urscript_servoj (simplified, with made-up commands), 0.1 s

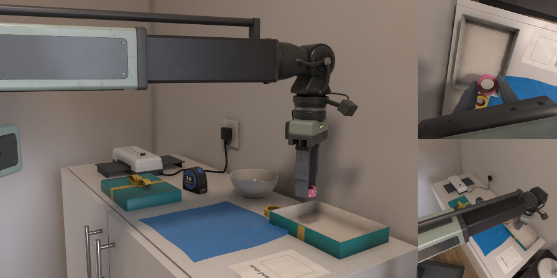R joints -35 220 0 -90 53, 653 426 90, 0 0 -100, -31 -95 0, 43. Torso joints 646. Camera 638 -398 330, -22 96 -17, 97 23 0
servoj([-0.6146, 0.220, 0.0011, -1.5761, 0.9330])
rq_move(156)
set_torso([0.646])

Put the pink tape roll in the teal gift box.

servoj([-0.5518, 0.244, -0.0025, -1.5769, 0.8887])
rq_move(167)
